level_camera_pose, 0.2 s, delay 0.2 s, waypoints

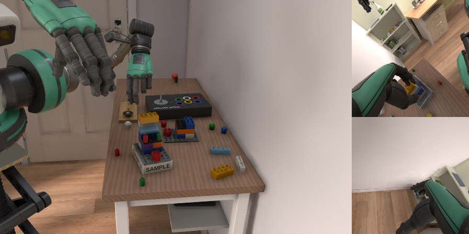R -148 152 461, 0 100 0, 85 0 -53, 96, tips 15 -12 123, 21 106 124, 4 106 125, -13 107 122, -28 104 102. L -117 343 863, 0 100 0, -1 0 100, 27, tips 15 -26 125, 24 -68 125, 6 -68 125, -10 -40 66, -21 -39 60. Base. Camera 537, 2 43 90, 100 -4 0
R463538365500600500585500447096t500500500i500500500m500500500r500500500l500500500 L471586466500600500499500600027t500500500i500500500m500500500r500500500l500500500 B500500500

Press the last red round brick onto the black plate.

L459604458499600500495500600027r500500501l501500500 B501500500
